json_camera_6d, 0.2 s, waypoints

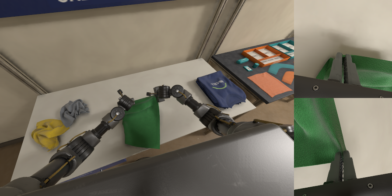R 70 -20 857, -18 7 98, -27 -96 2, 4. L -157 43 811, -18 7 98, 95 -26 19, 6. Base. Head -14 54. Camera 1604, 0 -58 -81
{"right": {"position": [0.070, -0.020, 0.857], "rotation": [-0.947, 0.263, -0.187, -0.271, -0.962, 0.018], "gripper": 0.004}, "left": {"position": [-0.157, 0.043, 0.811], "rotation": [-0.269, -0.963, 0.020, 0.947, -0.260, 0.191], "gripper": 0.006}, "base": [0.000, 0.000, 0.000], "head": [-0.248, 0.950]}

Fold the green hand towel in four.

{"right": {"position": [0.073, -0.021, 0.842], "rotation": [-0.947, 0.263, -0.187, -0.266, -0.964, -0.009], "gripper": 0.000}, "left": {"position": [-0.156, 0.042, 0.796], "rotation": [-0.264, -0.965, -0.007, 0.947, -0.260, 0.191], "gripper": 0.007}, "base": [0.000, 0.000, 0.000], "head": [-0.249, 0.950]}
